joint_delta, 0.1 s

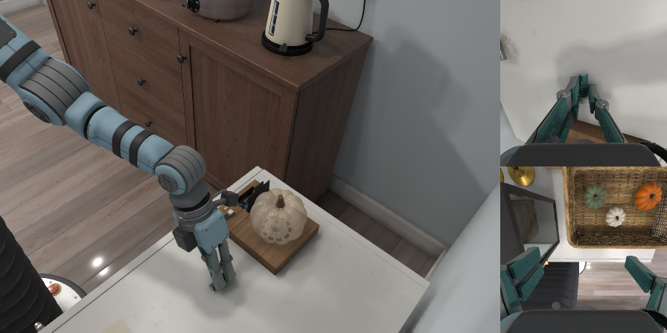R joints 70 0 45 0 -115 0, 553 -212 276, 0 0 -100, 0 -100 0, 120. L joints 36 19 44 21 -62 -105, 533 370 25, 36 0 -93, -93 0 -36, 13. Torso joints 488. Camera 803 109 699, -44 54 -72, 74 67 5

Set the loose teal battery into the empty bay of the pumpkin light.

R498500506500496500501 L467512594507441525494
